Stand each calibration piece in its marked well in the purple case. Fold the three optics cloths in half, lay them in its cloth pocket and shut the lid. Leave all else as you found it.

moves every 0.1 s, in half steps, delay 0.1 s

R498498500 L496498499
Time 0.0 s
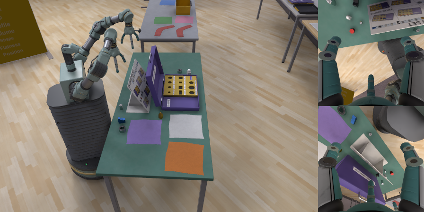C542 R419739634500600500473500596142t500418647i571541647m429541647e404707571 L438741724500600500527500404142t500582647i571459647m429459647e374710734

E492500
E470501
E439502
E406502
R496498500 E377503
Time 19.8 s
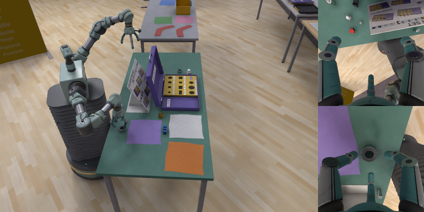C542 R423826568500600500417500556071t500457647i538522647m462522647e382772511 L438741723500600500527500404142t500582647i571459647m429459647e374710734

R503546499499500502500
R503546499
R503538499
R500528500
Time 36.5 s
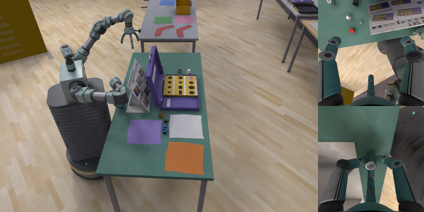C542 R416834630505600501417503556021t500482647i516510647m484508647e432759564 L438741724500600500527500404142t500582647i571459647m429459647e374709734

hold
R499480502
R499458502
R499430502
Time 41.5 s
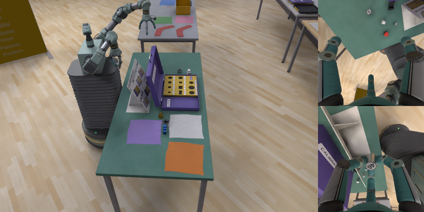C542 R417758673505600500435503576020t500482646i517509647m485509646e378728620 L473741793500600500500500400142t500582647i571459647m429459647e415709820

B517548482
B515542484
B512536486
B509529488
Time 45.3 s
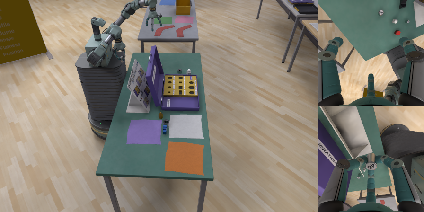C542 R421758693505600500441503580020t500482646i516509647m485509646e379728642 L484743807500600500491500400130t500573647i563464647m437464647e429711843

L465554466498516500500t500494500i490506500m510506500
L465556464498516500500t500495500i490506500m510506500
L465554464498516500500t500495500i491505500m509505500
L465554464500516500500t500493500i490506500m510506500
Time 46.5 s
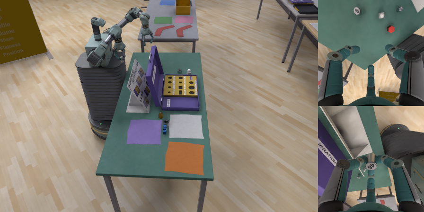C542 R421758693505600500441503580020t500482646i516509647m485509646e379728642 L466775786500600501462501407063t500543647i533481647m467481647e439726850

L465554466498516500500t500497500i499501500m501501500
L465556464498514500500t500498500
L465556464500514500500
L465556464500516500500m498499500
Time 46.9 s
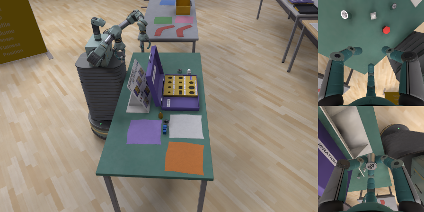C542 R421758693505600500441503580020t500482646i516509647m485509646e379728642 L460786779500600500453500412055t500537647i530483647m470483647e443731846

L465554464500516500500
Rt501513494 L465554464498516500500
Rt501513494 L467556466498516500500
Rt501513494 L472558470498514500500
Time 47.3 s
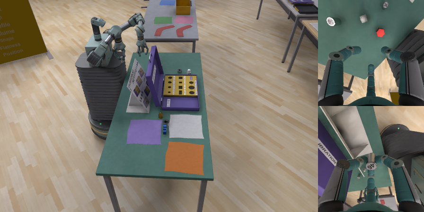C542 R421758693505600500441503580020t500482646i516509647m485509646e379728642 L454796772500600500444500417056t500536647i531482647m469482647e447737841

Rt501513494 L476562472500512500500
Rt501513494 L478564476
Rt501513494m514493492 L482566479
Rt501513494 L487566483
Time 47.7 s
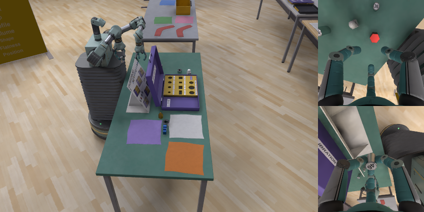C542 R421758693505600500441503580020t500482646i516509647m485509646e379728642 L450808766500600500439500421056t500536647i531482647m469482647e451744836

Rt501513494 L491560487
Rt501513494 L493552488
Rt501513494 L495538492
Rt501513494 L496526494
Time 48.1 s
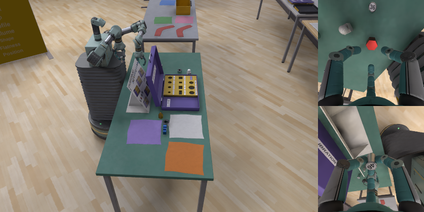C542 R421758693505600500441503580020t500482646i516509647m485509646e379728642 L448820763500600500439500421056t500536647i531482647m469482647e453751832

Rt501513494 L496512498
Rt501513495
Rt501513495
Rt501513494m514493493
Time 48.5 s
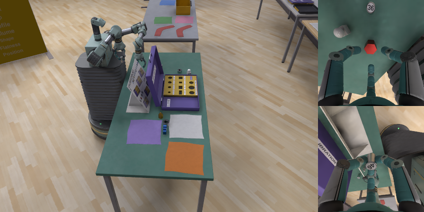C542 R421758693505600500441503580020t500482646i516509647m485509646e379728642 L448822763500600500439500421056t500536647i531482647m469482647e454752832

Rt501513494
Rt501513494
Rt501513494
Rt501513494i482489490 L498496504
Rt501513494 Le502508504
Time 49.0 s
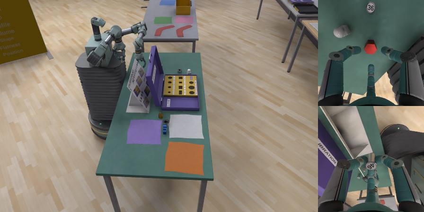C542 R421758693505600500441503580020t500482647i516510647m485509646e379728642 L448822763500600500439500421056t500536647i531482647m469482647e454752832

Rt501513494 L496496504
Rt501513494
Rt501513494
Rt501513494
Rt501513494
Rt501513494 L498502502500502500500
Rt501513494 L498514502500504500500
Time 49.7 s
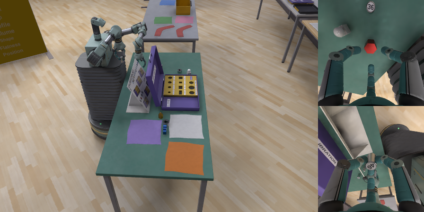C542 R421758693505600500441503580020t500482647i516510647m485509646e379728642 L448822763500600500439500421056t500536647i531482647m469482647e454753832

Rt501513494 L498530502500506500500
Rt501513494 L498546502500506500500
Rt501513494 L500550502498508500500
Rt501513494 L500546502
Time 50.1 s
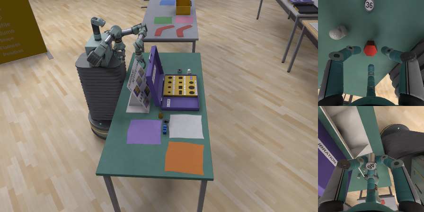C542 R421758693505600500441503580020t500482647i516510647m485509646e379728642 L448828763500600500436500423056t500536647i531482647m469482647e455758832

Rt501513494 L498538502500506500500
Rt501513494 L498526502
Rt501513494i482488490 L498516502500504500500
Rt501513494
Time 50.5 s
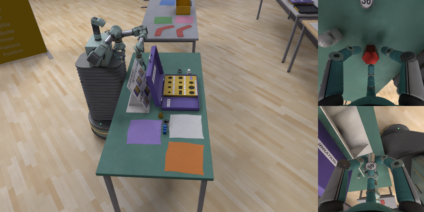C542 R421758693505600500441503580020t500482647i516510647m485509646e379728642 L448835763500600500434500425056t500536647i531482647m469482647e456762831

Rt501513494
Rt501513494
Rt501513494
Rt501513493i482488489
Rt501513493 Lt500495500i495503500m504502500
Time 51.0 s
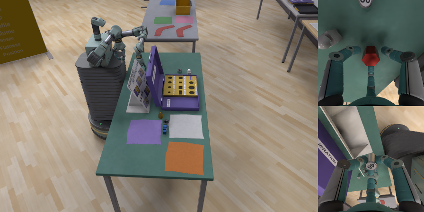C542 R421758693505600500441503580020t500483646i516510647m485509646e379728642 L448836763500600500433500426056t500536647i531482647m469482647e456762831

Rt501513494
Rt501513494m514493493 L498498502t500495500i495503500m504502500
Rt501513494 Lt500495500i495503500m504502500
Rt501513494 Lt500495500i495503500m504502500
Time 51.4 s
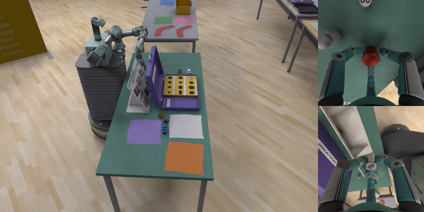C542 R421758693505600500441503580020t500483646i516510647m485509646e379728642 L448836763500600500433500426044t500530647i525486647m473485647e456762831

Rt501513494 Lt500495500i495503500m504502500
Rt501513494 Lt500495500i495503500m504502500
Rt501513494 Lt500495500i499500499m504502500
Rt501513494 Lt500501500m504502500
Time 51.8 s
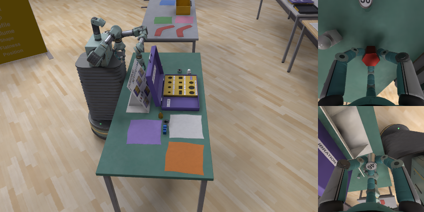C542 R421758693505600500441503580020t500483646i516510647m485509646e379728642 L448836763500600500433500426035t500525647i522487648m478487647e456762831

Rt501513494 Lt500501499m504503500
Rt501513494 Lt500498500m500501500
Rt501513494 Lt500492498i491505497m507504497
Rt501513494 Lt500487496i485509494m513507494
Rt501513494 Lt500488495m514508493
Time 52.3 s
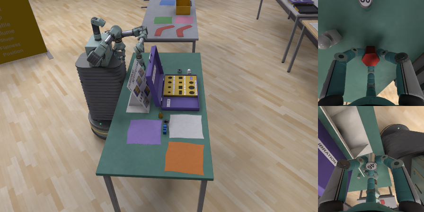C542 R421758693505600500441503580020t500483646i516510647m485509646e379728642 L448836763500600500433500426031t500523647i521487646m480489646e456762831

Rt501513494
Rt501513494
Rt501513494
Rt501513494
Rt501513494
Rt501513494
Rt501513494
Rt501513494
Rt501513494 L498486502
Rt501513494m514494493 L498468502
Rt501513494 L502448506500498498500
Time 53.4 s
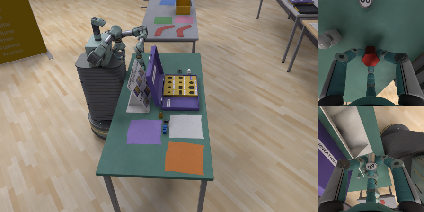C542 R421758693505600500441503580020t500483646i516510647m485509646e379728642 L448834763500600500433500426031t500523647i521487646m480488646e455761832

Rt501513494 L507432514
Rt501512494 L520436533500496500500t500487495i484509493m515508493
Rt501512494 L538456553t500486494i482510491m517509492
Rt501513494 L555480572500496500500t500484493i480511490m518510490
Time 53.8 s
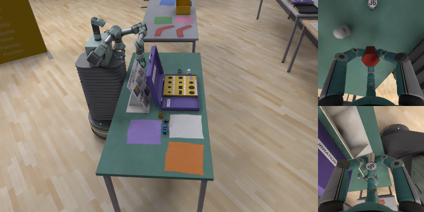C542 R421758693505600500441503580020t500483646i516510647m485509646e379728642 L452824768500600500434500425031t500523646i521487646m480488646e454754838

Rt501513494 L562492580500496500500
Rt501512494 L566496583500494500500t500485493
Rt501512494 L564496584
Rt501512494 L566498581500496500500
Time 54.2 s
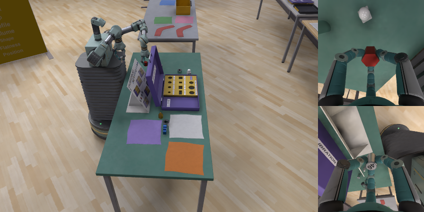C542 R421758693505600500441503580020t500483646i516510647m485509646e379728642 L464823783500600500437500423031t500522646i521487646m481488646e451753851

Rt501512494 L566498579500496498500
Rt501512494 L572498575502494498500
Rt501512494 L577498569
Rt501512494 L583498562500496500500
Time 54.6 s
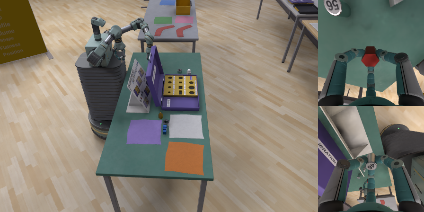C542 R421758693505600500441503580020t500483646i516510647m485509646e379728642 L478823796500600500439500421031t500522646i521487646m481488646e448753859

Rt501512494 L586498556500496500500
Rt501512494 L590500554500494500500
Rt501512494 L590500552
Rt501512494 L590500552500496498500
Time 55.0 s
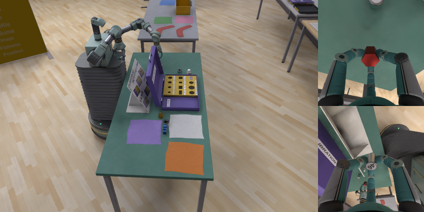C542 R421758693505600500441503580020t500483646i516510647m485509646e379728642 L495824806499600500441499419031t500522646i521487646m481488646e448754859

Rt501512494 L590500552500496498500
Rt501512494 L586502550500496498500
Rt501512494 L582506548502496498500
Rt501512494 L565518539502496498500
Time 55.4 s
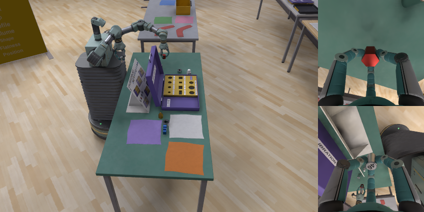C542 R421758693505600500441503580020t500483646i516510647m485509646e379728642 L511825816499600500443499418031t500522646i521487646m481488646e451758852

Rt501512494 L540536523
Rt501512494 L515544511
Rt501512494 L502540506
Rt501512494 L498526502
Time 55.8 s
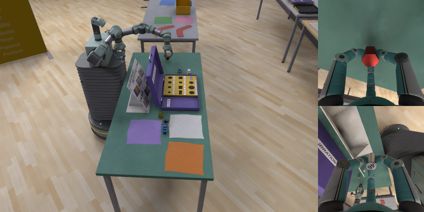C542 R421758693505600500441503580020t500483646i516510647m485509646e379728642 L517832819500600500444500417031t500522646i521487646m481488646e453763848

Rt501512494
Rt501512494
Rt501512494m514493492 Lm518509491
Rt501512494
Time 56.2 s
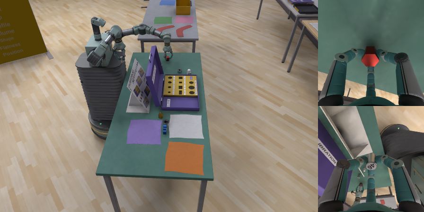C542 R421758693505600500441503580020t500483646i516510647m485509646e379728642 L517834819500600500444500417031t500522646i521487646m481488646e453764848

Rt501512494
Rt501512495m514493493
Rt501512495
Rt501512494
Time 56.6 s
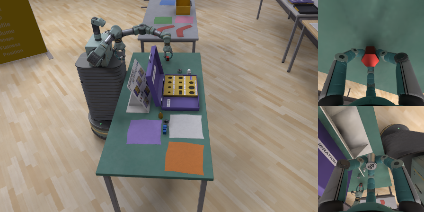C542 R421758693505600500441503580020t500482646i516509647m485509646e379728642 L517834819500600500444500417031t500522646i521487646m481488646e453764848

Rt501513494
Rt501513494
Rt501512494 L496498502
Rt501512494
Rt501512494
Rt501512495
Rt501512495 L496500500
Rt501512495 L496502500
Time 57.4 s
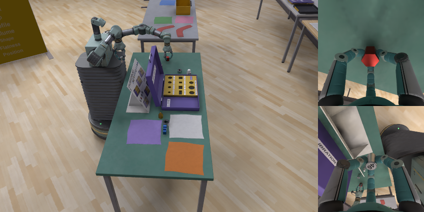C542 R421758693505600500441503580020t500482646i516509647m485509646e379728642 L517835819500600500444500417031t500522646i521487646m481488646e453764849

Rt501513494i482488489 L496504500
Rt501513494 L496504502
Rt501513494 L496504502
Rt501513494 L496504502
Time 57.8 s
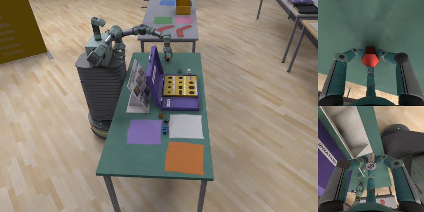C542 R421758693505600500441503580020t500482646i516509647m485509646e379728642 L517836819500600500444500417031t500522646i521487646m481488646e453765849

Rt501513494 L498504502
Rt501513494 L498504502
Rt501513494 L496496502
Rt501513494
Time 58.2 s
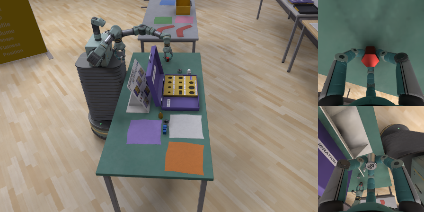C542 R420758693505600500441503580020t500482646i516509647m485509646e379728642 L517836819500600500444500417031t500522646i521487646m481488646e453766849

Rt501513494
Rt501513494 Li479511489
Rt501513494
Rt501513494
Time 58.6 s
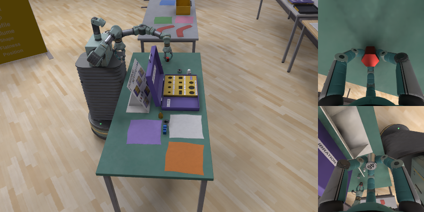C542 R421758693505600500441503580020t500482646i516509647m485509646e379728642 L517836819500600500444500417031t500522646i521486646m481488646e453765849

Rt501513494 L498498500t500489496i485508494m513507495
Rt501513494 Lt500497499i496503499m504502499
Rt501513494 Lt500501500i501500500m500499500
Rt501513494 Lt500502500i502499500m499499500
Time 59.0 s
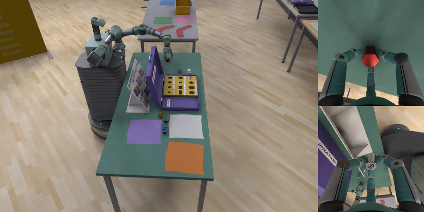C542 R421758693505600500441503580020t500482646i516509647m485509646e379728642 L517836819500600500444500417035t500524647i522485647m479487647e453766849

Rt501513494 Lt500503500i503499500m498498500
Rt501513494 Lt500505500i504498500m496498500
Rt501513494 Lt500508500i506497500m493496500
Rt501513494 Li504499500m494497500
Rt501513494 Lm496499500
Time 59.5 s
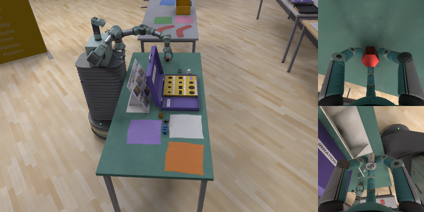C542 R421758693505600500441503580020t500482646i516509647m485509646e379728642 L517836818500600500444500417048t500532647i528483647m473483647e453766849

Rt501513494
Rt501513494
Rt501513494
Rt501513494
Rt501513494
Rt501513494
Rt501513494
Rt501513494 L496492502i499501500m502501500
Rt501513494 L496476502t500495499i493504498m507504498
Rt501513494 L496454502t500499500i499501500m501501500
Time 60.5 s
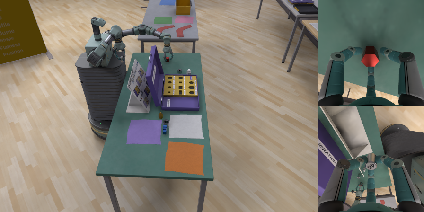C542 R421758693505600500441503580020t500482646i516509647m485509646e379728642 L517835819500600500444500417046t500532646i526485647m474485647e453765849

Rt501513494 L494430498498500500500t500494499i493504498m507504498
Rt501513494 L487418493498502500500t500501501i502499501m498498501
Rt501513494 L468428478498508500500
Rt501513494 L451450461500516500500i504498501m496498501
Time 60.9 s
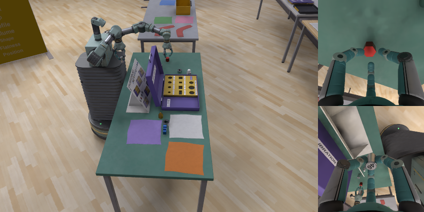C542 R421758693505600500441503580020t500482646i516509647m485509646e379728642 L515822817500600499443500418043t500530647i525486646m475485647e452757850

Rt501513494 L434472445500522500500t500501500
Rt501513494 L423484435500526500500
Rt501513494 L417490432500526500500
Rt501513494 L417492432500526500500
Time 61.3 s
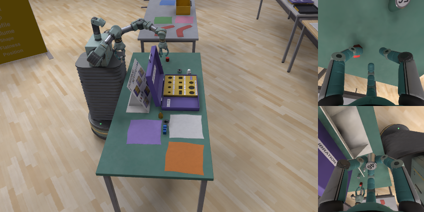C542 R421758693505600500441503580020t500482646i516509647m485509646e379728642 L502819805501600500431500428046t500531647i527485647m473485647e450752853

Rt501513494 L417492432500526502500
Rt501513494 L419492430498528502500
Rt501513494 L419492430498528502500
Rt501513494 L423494427500526500500
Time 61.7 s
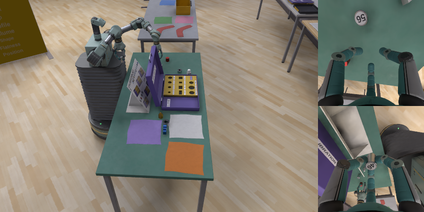C542 R421758693505600500441503580020t500482646i516509647m485509646e379728642 L487818792500600500419500441046t500531647i527485647m473485647e449749852

Rt501513494 L434498423500526500500
Rt501513494 L446500414500528500500
Rt501513494 L459506407498528502500
Rt501513494 L467506404498528502500
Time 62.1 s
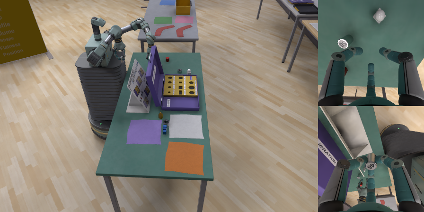C542 R421758693505600500441503580020t500482646i516509647m485509646e379728642 L477818776500600500410500456046t500531647i527485647m473485647e452748842

Rt501513494 L474506414498524502500
Rt501513494 L477504429500520500500
Rt501513494 L482504449500514498500
Rt501513494 L487502465500510498500
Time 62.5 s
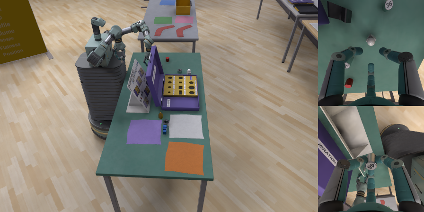C542 R421758693505600500441503580020t500482646i516509647m485509646e379728642 L472819762500600500405500469046t500531647i527485647m473485647e453749829

Rt501513494 L493500482
Rt501513494 L496498494498502500500
Rt501513494
Rt501513494
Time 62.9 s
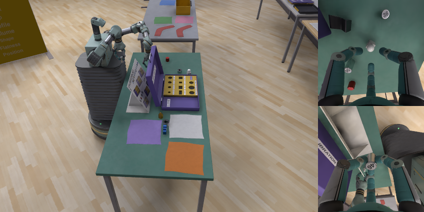C542 R421758693505600500441503580020t500482646i516509647m485509646e379728642 L472820759500600500404500471046t500531647i527485647m473485647e453749827

Rt501513494
Rt501513494 L498500502
Rt501513494 L500508502
Rt501513494 L500520502
Rt501513494 L498536502
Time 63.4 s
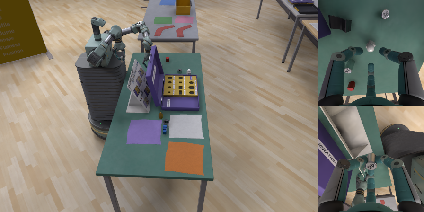C542 R421758693505600500441503580020t500482646i516509647m485509646e379728642 L472821759500600499404500471046t500531647i527485647m473485647e453750827

Rt501513494 L498544502
Rt501513494 L498544502502500500500
Rt501513494 L500538502
Rt501513494 L498528502
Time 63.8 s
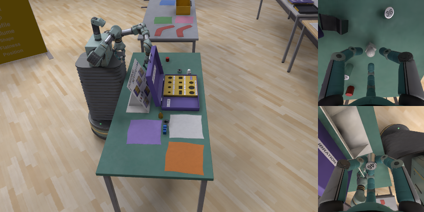C542 R421758693505600500441503580020t500482646i516509647m485509646e379728642 L472829759500600500404500471046t500531647i527485647m473485647e455755826

Rt501513494 L498518502
Rt501513494m513494493 L498508502
Rt501513494
Rt501513494
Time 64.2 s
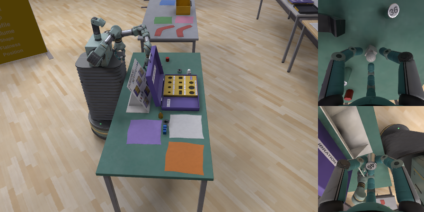C542 R421758693505600500441503580020t500482646i516510647m485509646e379728642 L472832759500600500404500471046t500531647i527485647m473485647e455757826

Rt501513494i482487489
Rt501513494
Rt501513494 Lt500495500i495503500m505503500
Rt501513494
Rt501513494 Lt500495500i495503500m505503500
Rt501513494 Lt500495500i495503500m505503500
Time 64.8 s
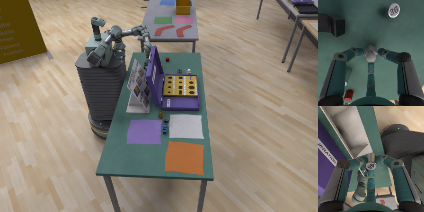C542 R421758693505600500441503580020t500482646i516509647m485509646e379728642 L472833759500600500404500471036t500526647i522487647m477487647e455757826

Rt501513494 Lt500495500i495503500m505503500
Rt501513494 Lt500495500i495503500m505503500
Rt501513494 Lt500495500i495503500m505503500
Rt501513494 Lt500495500i495503500m505503500
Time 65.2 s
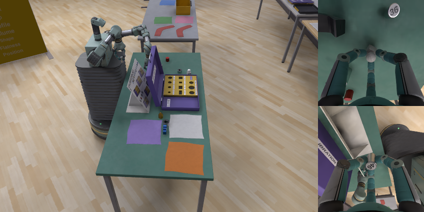C542 R421758693505600500441503580020t500482646i516509647m485509646e379728642 L472833759500600500404500471023t500520647i517490647m483491647e455757826

Rt501513494 Lt500495500i495503500m505503500
Rt501513494i482488489 Lt500497499i496502498m505502498
Rt501513493 Lt500493496i490506494m511506494
Rt501513493 Lt500488493i484509490m517509489
